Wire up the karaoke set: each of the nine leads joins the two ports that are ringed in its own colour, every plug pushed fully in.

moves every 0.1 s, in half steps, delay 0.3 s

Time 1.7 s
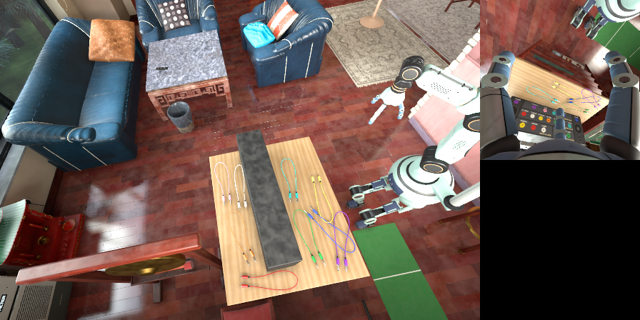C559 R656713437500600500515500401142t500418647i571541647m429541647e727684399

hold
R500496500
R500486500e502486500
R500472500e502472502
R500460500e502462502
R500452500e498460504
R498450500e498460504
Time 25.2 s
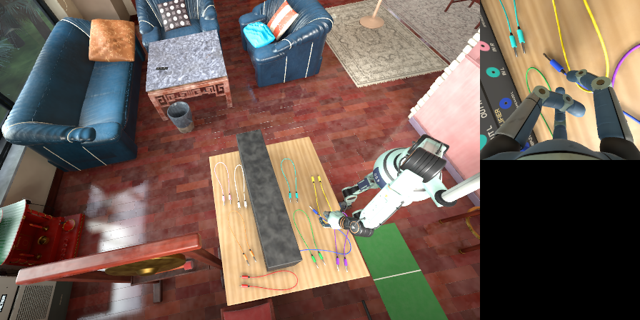C559 R586800337462580547550560438031t500528602i518510647m482511647e650686348

R474502533500502500500
R467508541
R470516539
R481520526502500500500
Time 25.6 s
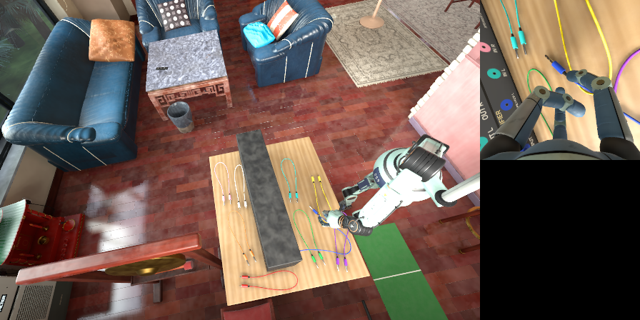C559 R583800340462580547550560437031t500529602i518510647m482511647e648686350

R493524513
R498522504
R498518500
R500512500
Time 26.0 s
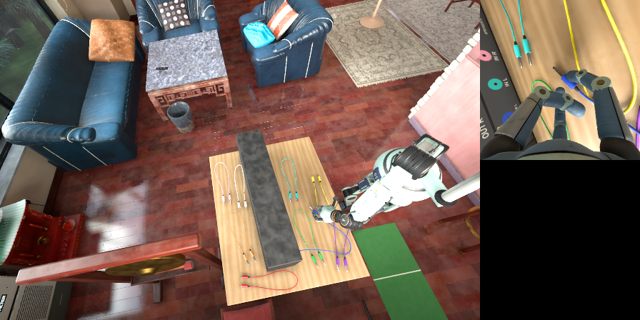C559 R579804346463580548550560438031t500528602i518510647m482511647e644689352

R500508500
hold
hold
Rm499501500
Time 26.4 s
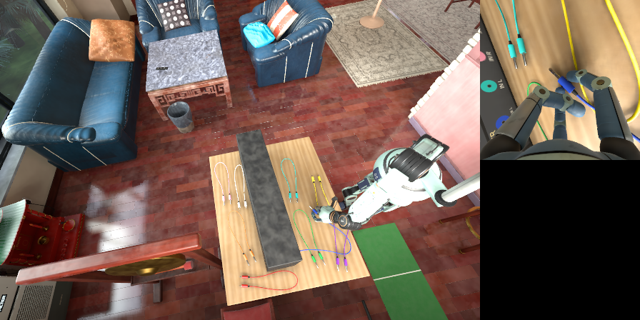C559 R579807346463580548550561438030t500529602i518510647m482510647e643691351

R500498500i500501500
Rm498502501
Rm499501500
hold
Rm501499500
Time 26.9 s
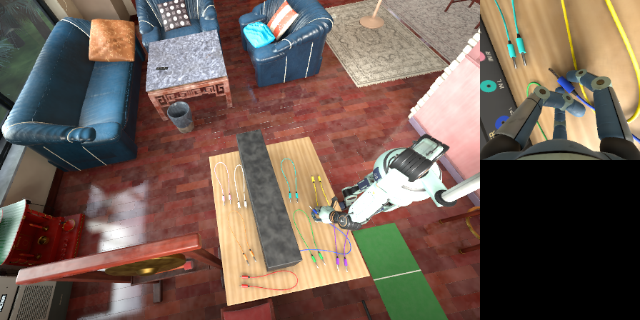C559 R579807346463580548550560438031t500529602i518510647m482511646e643690351

Ri493496500m506496501
Ri492495499m507496499
Ri492495498m509495498
Ri490494497m510494497
Ri490494496m510495497
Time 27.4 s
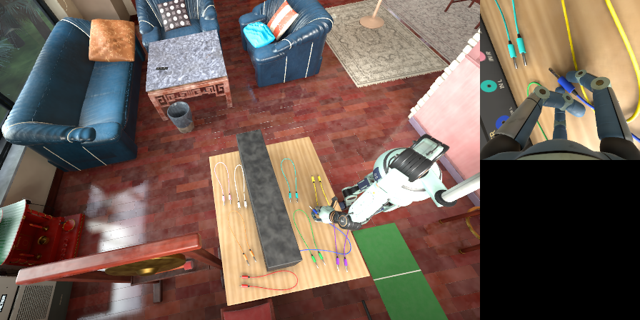C559 R579807346463580548550560438025t500528602i514508647m485509647e643690351

Rm511496496
Ri491498496m512497495
hold
Rt500500499i491500497m511498496
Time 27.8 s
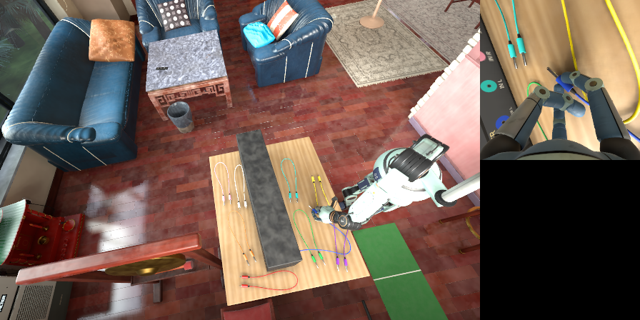C559 R579807346463580548550560438019t500528602i511503646m488504647e643690351

hold
hold
R500488500
R500476500
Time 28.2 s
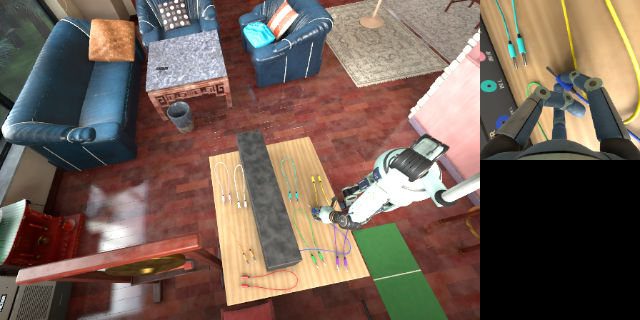C559 R579807346463580548550560438019t500529601i512503647m489504647e643690351

R500468500t500499498
R500466500
R500472500
R500484500
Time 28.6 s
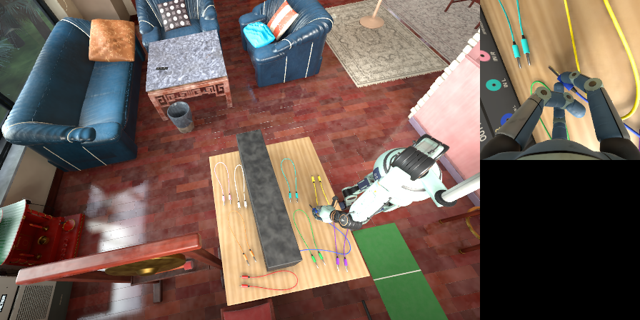C559 R579803346463580547550560438017t500528601i511504647m491503647e645688352

R500492500
Rt500500501
hold
hold
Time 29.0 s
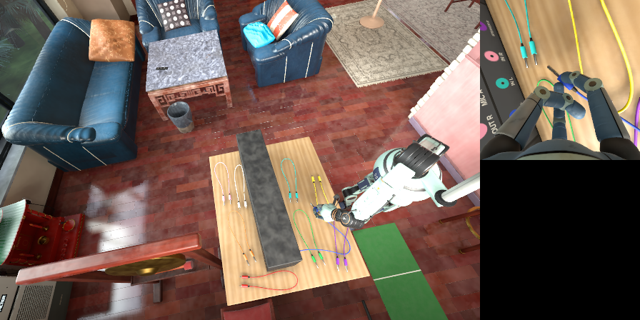C559 R579798346463580548550560438017t500527599i511504647m491503647e647685353

R491490509498502502500
R482484522498504504500
R467500543
R456520558500498502500
R460532550
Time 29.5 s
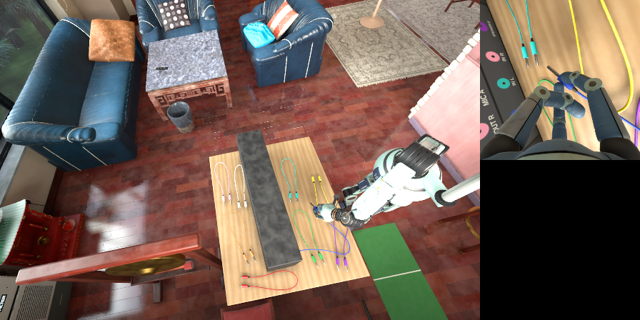C559 R577797348462580547548560437017t500527600i511504647m491503647e646684355

R474534533500498500500
R484530518500498498500
R493524509
R498514504502500500500
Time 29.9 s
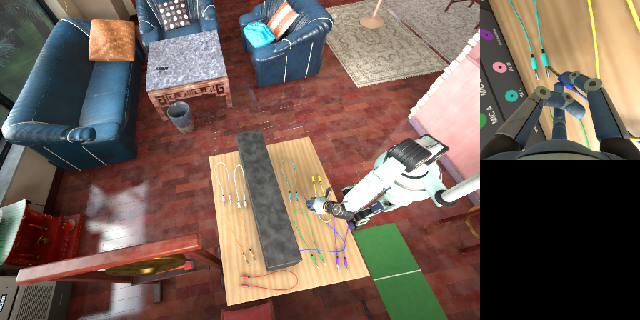C559 R569802358461579547548561437017t500528600i511504647m491503647e640688359

R500508500
hold
hold
hold
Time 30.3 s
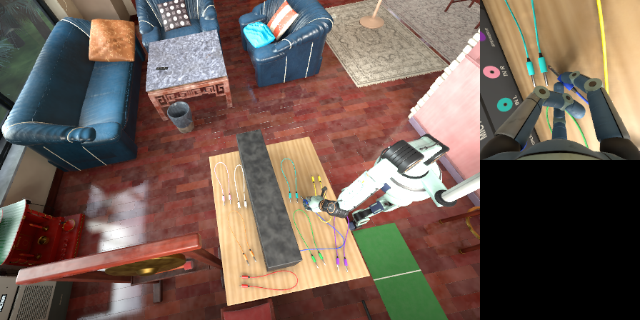C559 R568806360462579547549561437017t500528600i511504647m491503647e638690359

hold
Rt500500499i506504500m494504500
hold
Ri506503500m494503500
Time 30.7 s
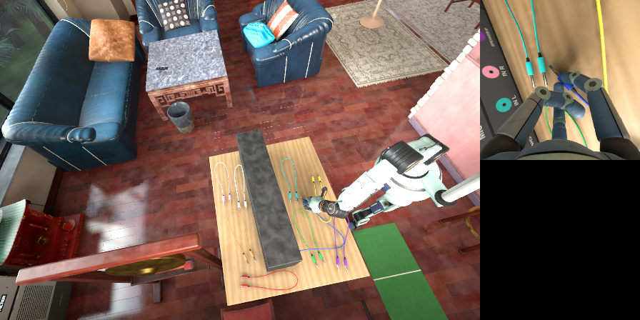C559 R568806360462579547549561437017t500528600i511504647m491503647e638690359

Rt500500501i506504500m493504500
Ri503503500m495504500
Rt500501502i501502500
Rt500501502m499502501
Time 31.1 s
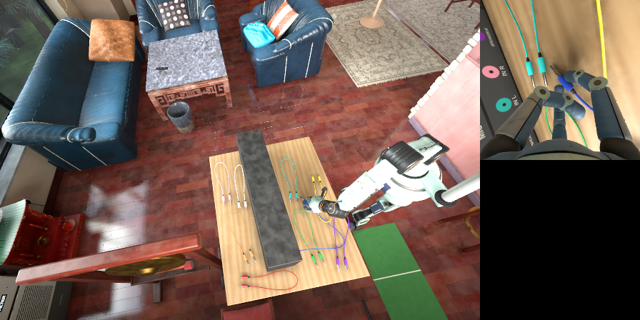C559 R568806360462579547549561437026t500528599i517508647m485507646e639690359

hold
Rt500500501
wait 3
R500486502494514503500
R498474504487534509500
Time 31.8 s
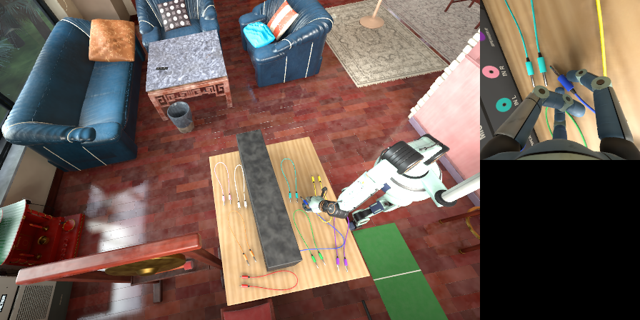C559 R568806360462579547549561437031t500528602i518510647m482510647e639690359

R497474508478554516500
R499482508474572517500
R497484508472580517500
R495488508472582515500
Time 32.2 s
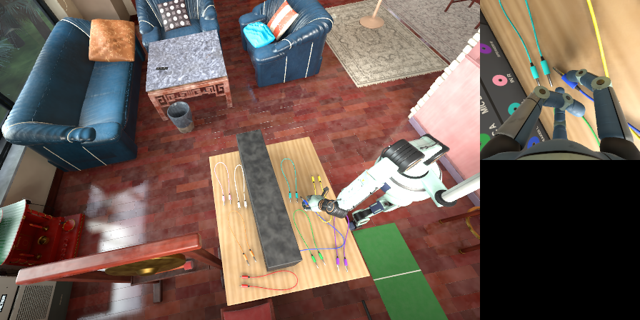C559 R568802361468582548528557422031t500528602i518510647m482510647e639689361

R497490508472582513500
R497492508475582511500
R497492506475582509500
R495494508475584505500
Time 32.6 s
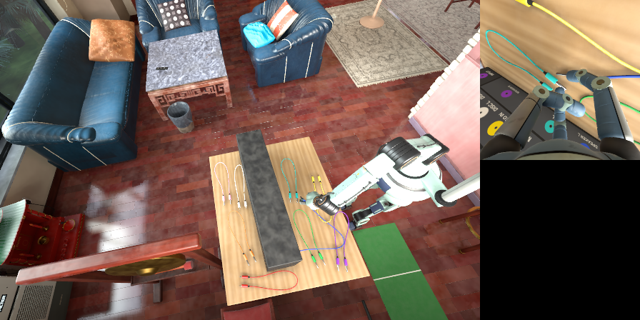C559 R568799362486589544469538413031t500528602i518510647m482510647e636690364

R495494508478584502500
R495494508478584500500
R495494508478582498500
R493494509479584494500
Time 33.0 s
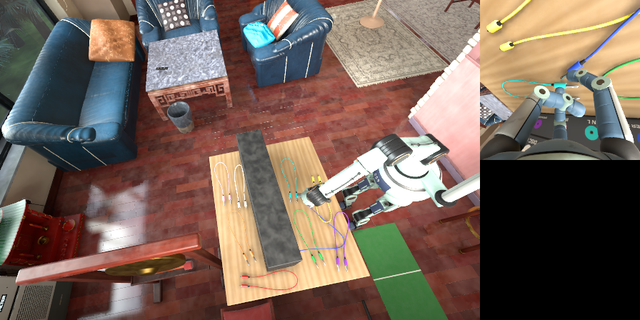C559 R568798363506595529419522445031t500528602i518510647m482510647e632693370

R493496511479584490500
R493496511477582485500
R493496511478582482500
R491498513478580478500
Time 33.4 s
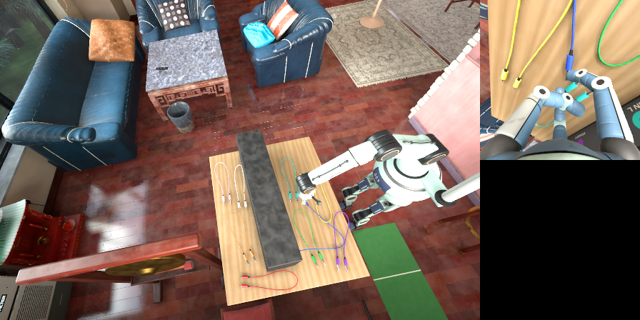C559 R567797364521598504402521501031t500528603i518510647m482510647e628696379

R488502515479578474500
R488504519477576471500
R488508517481562472500
R490510515484546476500
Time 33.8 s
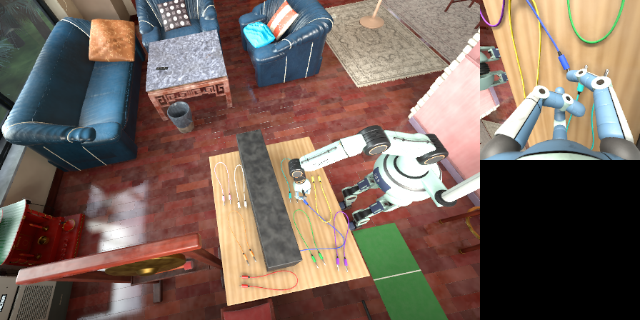C559 R565796366530591472424540551031t500528602i518510647m482510647e623701390

R493514511490530485500
R497514508493518489500
R500512504497510494500
R500510500
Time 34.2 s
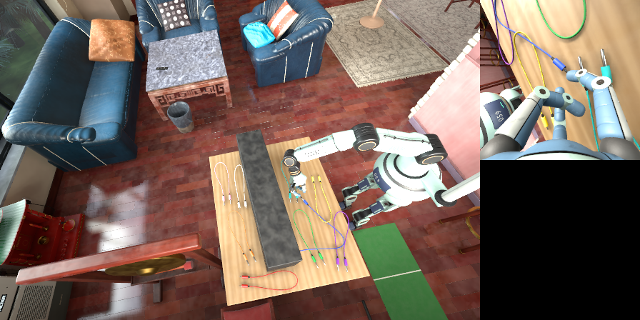C559 R563798369530581450456558568031t500528602i518510647m482510647e620708398

hold
hold
hold
hold
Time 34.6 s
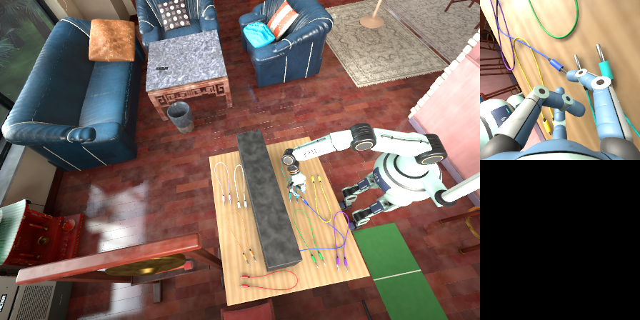C559 R562800369530580448461561569031t500528602i518510647m482510647e620710399

Ri495498500m505498500
hold
hold
hold
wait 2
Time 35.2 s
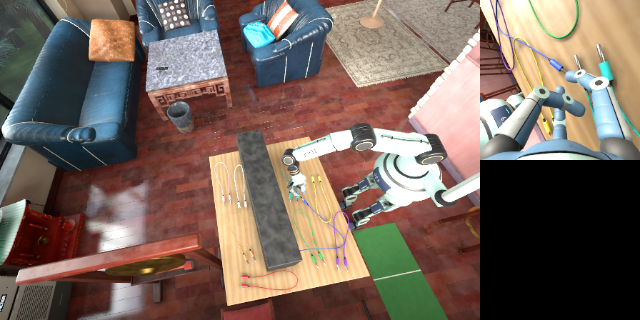C559 R563800369530580448460560569026t500528602i515509647m485509647e620710399

hold
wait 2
R510508481500492500500
R518516464500486502500
R515522469500490502500
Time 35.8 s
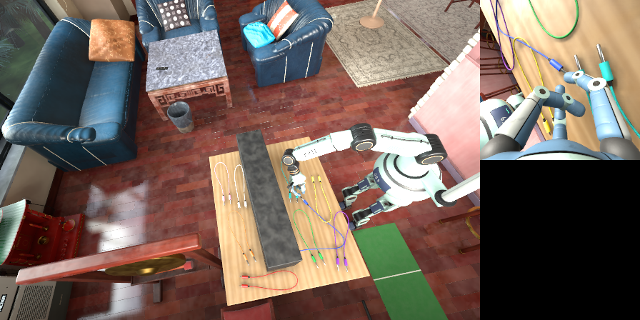C559 R563800369530580448460560569024t500528602i513508647m486508647e620710399

R507524487500496500500
R502524496
R500520500
R498512500
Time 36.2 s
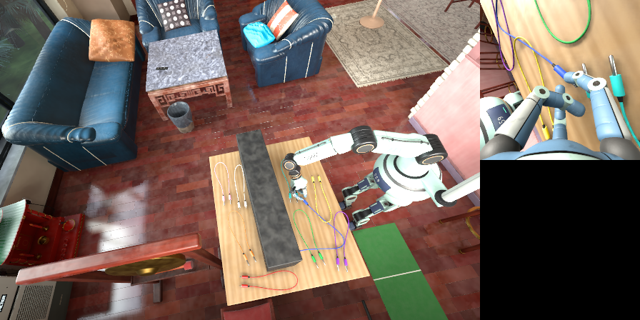C559 R565803363533580450455560566024t500528603i513508647m486508647e619711395

R496506498
hold
hold
Ri500499500
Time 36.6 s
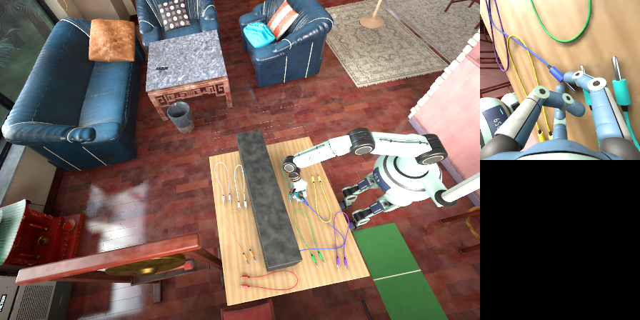C559 R565807363534580450455560566024t500528602i513508647m486508647e618714395

hold
hold
hold
Ri500501500
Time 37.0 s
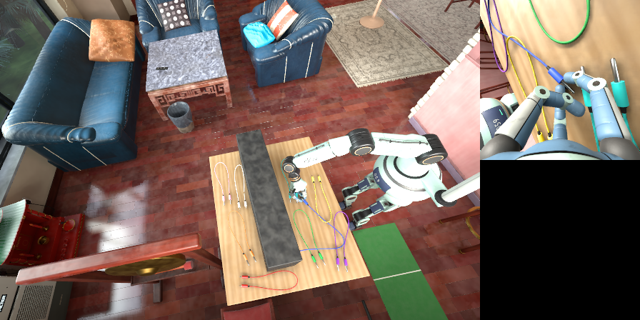C559 R565807363534580450455560566023t500528602i513507647m486508647e618714395

hold
Ri491495497m508495498
Ri490495497m510494496
Ri490495497m510494496
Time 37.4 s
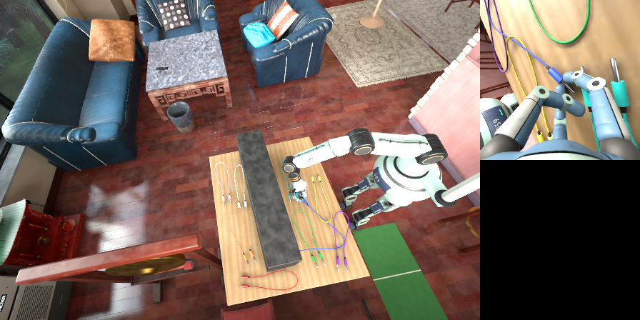C559 R565807363534580450455560566023t500528602i513507647m486508647e618714395

Ri490495496m509495496
Ri488495494m512495494
Ri486495491m513496492
Rt500499497i485497491m515497491
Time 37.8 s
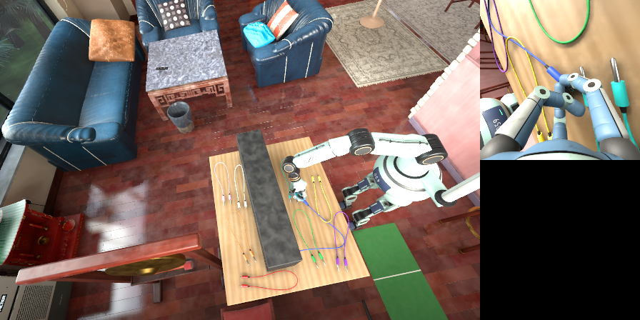C559 R565807363534580450455560566013t500528602i507503645m493503645e618714395

Ri483500491m517500491
Ri482502491m518502491
hold
hold
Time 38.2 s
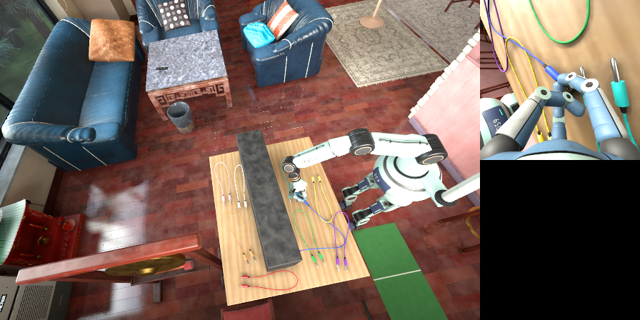C559 R565807363534580450455560566011t500528601i506500645m493500645e618714395

Ri488499494
R500498500t500501501
R500488500i487499493m517498490
R500476500t500501502
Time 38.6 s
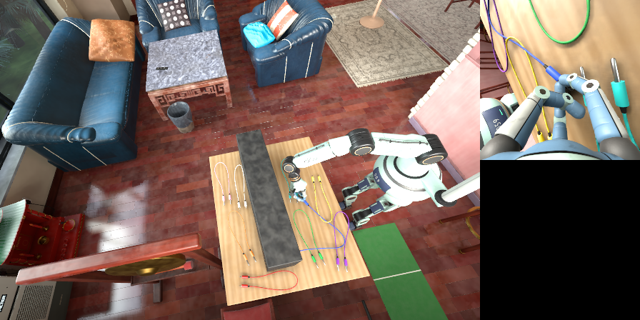C559 R565807363534580450455560566012t500527599i506503646m493504645e618714395

R500466500
R500464500t500499499i488499494
R500474500
R500484500
